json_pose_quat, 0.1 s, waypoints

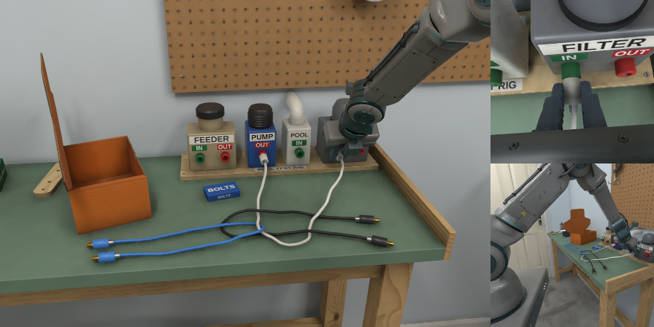R 661 329 879, 57 23 -79, 38 -92 1, 17. Camera -286 277 1333, 85 26 -46, 28 -96 -1
{"arm": {"position": [0.661, 0.329, 0.879], "rotation": [0.059, -0.928, -0.185, -0.318], "gripper": 0.017}}

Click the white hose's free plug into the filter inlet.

{"arm": {"position": [0.656, 0.326, 0.885], "rotation": [0.059, -0.929, -0.182, -0.317], "gripper": 0.029}}
